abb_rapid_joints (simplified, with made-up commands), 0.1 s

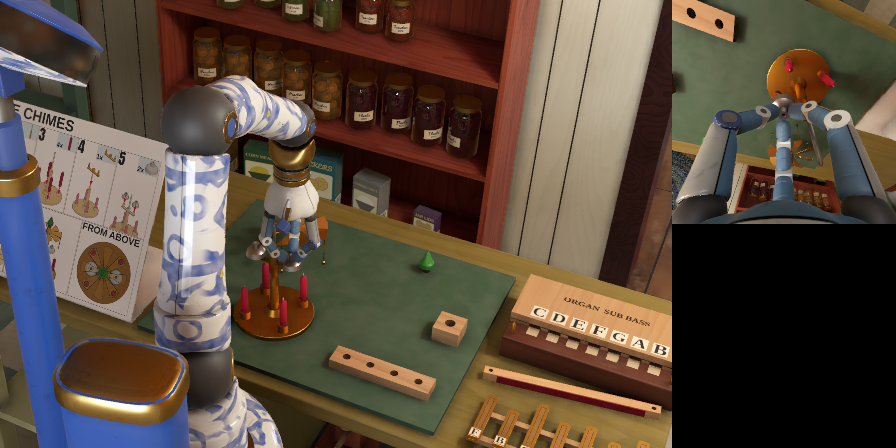R joints -16 13 -24 112 6 56 -77, 452 -37 165, 0 -1 -100, 41 91 -1, 13, tips 0 -15 146, 13 7 145, -12 7 145. Torso joints 499. Base. Camera -922 -375 1246, 80 15 -59, 21 -98 4
MoveAbsJ [-16.1,13.1,-24.1,112.3,5.8,56.0,-76.6], v10, fine, tool0;
g_MoveTo 13.2;
Set_thumb [0.0,-14.8,145.5];
Set_index [13.2,6.9,145.1];
Set_middle [-12.4,6.6,145.3];
Set_torso [499.4];
Set_base [0.0,0.0,0.0];

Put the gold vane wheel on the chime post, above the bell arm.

MoveAbsJ [-16.1,12.0,-24.2,110.8,5.1,58.5,-76.2], v80, fine, tool0;
g_MoveTo 23.7;
Set_thumb [0.0,-20.0,146.0];
Set_index [17.7,9.6,145.7];
Set_middle [-16.9,9.3,145.9];
Set_base [-0.1,0.0,0.0];
